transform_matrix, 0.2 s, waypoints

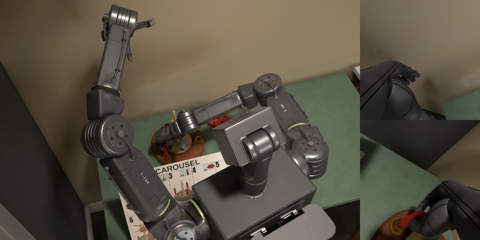R 505 53 99, 1 0 -100, 64 77 1, 5, tips 13 27 104, 13 50 105, 6 38 53, -8 36 47, -18 35 43. L 581 102 587, 0 0 -100, -100 0 0, 81, tips 13 10 103, 18 -89 104, 3 -90 105, -11 -90 102, -24 -88 86. Base. Camera -310 340 1439, 54 -24 -80, -48 -87 -6
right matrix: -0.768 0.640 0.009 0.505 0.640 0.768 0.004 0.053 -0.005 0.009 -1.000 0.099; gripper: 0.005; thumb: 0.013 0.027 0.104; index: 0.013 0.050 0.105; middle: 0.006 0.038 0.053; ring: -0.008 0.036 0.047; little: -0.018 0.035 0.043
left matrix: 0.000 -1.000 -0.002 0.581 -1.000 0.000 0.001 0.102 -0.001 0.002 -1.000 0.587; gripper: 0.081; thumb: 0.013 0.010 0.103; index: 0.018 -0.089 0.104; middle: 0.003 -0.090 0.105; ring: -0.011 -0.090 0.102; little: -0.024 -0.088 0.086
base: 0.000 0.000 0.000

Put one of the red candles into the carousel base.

right matrix: -0.772 0.636 0.002 0.505 0.636 0.772 -0.004 0.053 -0.004 -0.002 -1.000 0.081; gripper: 0.000; thumb: 0.017 0.057 0.090; index: 0.019 0.020 0.088; middle: 0.006 0.038 0.054; ring: -0.008 0.035 0.049; little: -0.018 0.034 0.044
left matrix: 0.000 -1.000 0.000 0.582 -1.000 0.000 0.001 0.102 -0.001 0.000 -1.000 0.587
